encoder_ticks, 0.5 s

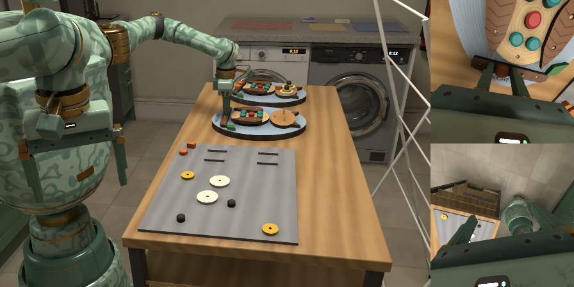R joints 128 52 -103 99 -112 121 -135, 481 -283 268, 1 0 -100, -65 -76 0, 110. L joints 99 109 -103 113 112 -93 55, 285 553 47, 1 1 -100, 38 -92 0, 35. Torso joints 306. Base. Camera 912 -630 594, -44 77 -45, 87 49 -2
3505,2637,880,3170,771,3425,510,110,3174,3283,871,3332,3321,992,2675,35,306,0,0,2048

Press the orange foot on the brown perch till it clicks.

3505,2637,880,3169,771,3426,510,110,3192,3294,905,3343,3363,925,2700,35,306,0,0,2048
